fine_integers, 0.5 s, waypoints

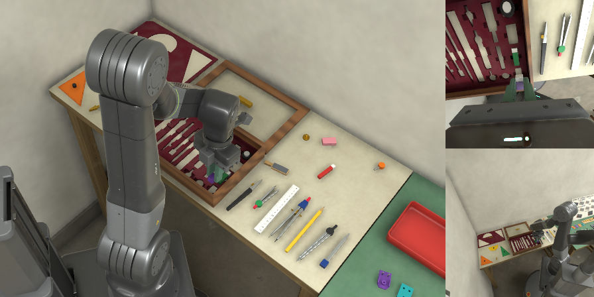R 280 204 77, -8 -6 -100, 52 -85 1, 15. Base. Camera 109 -518 1148, 16 59 -79, 97 -25 0
28007,20352,7679,29892,8456,-1441,1505,0,0,0

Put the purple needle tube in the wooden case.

27143,20114,3931,29589,9267,-1576,0,-20,6,-1
